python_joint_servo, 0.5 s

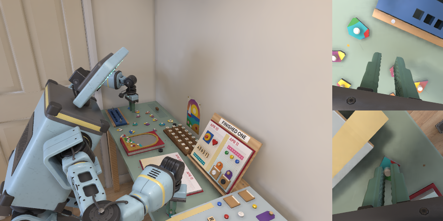R joints 141 92 -110 124 -92 89 -26, 374 -445 20, 0 0 -100, -85 52 0, 11. L joints 147 67 -111 106 -81 88 46, 489 386 83, 0 0 -100, -16 99 0, 21. Torso joints 308. Base. Camera 63 -1037 769, 39 82 -42, 90 -43 1
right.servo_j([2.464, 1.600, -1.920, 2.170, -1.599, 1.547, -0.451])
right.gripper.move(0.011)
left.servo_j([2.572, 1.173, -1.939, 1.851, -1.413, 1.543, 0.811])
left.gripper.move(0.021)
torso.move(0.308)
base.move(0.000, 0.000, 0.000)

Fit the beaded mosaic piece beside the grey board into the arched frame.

right.servo_j([2.503, 1.586, -1.838, 2.176, -1.527, 1.644, -0.464])
right.gripper.move(0.008)
